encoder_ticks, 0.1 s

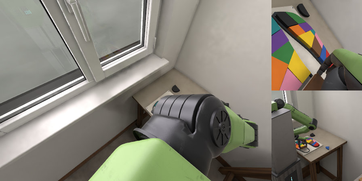R joints -49 36 119 -97 115, 65 -401 51, -30 5 -95, -15 -99 -1, 45, tips 15 5 124, 15 86 125, 7 43 71, -10 40 63. Torso joints 842. Base. Head -49 56. Camera 97 -54 786, 37 -43 -82, -75 -66 0
1494,2462,3396,939,3353,45,15,5,124,15,86,125,7,43,71,-10,40,63,842,0,0,2048,1493,2679

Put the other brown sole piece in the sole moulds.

1506,2449,3378,945,3350,41,15,8,124,15,83,125,7,43,70,-10,40,62,842,0,0,2048,1494,2679
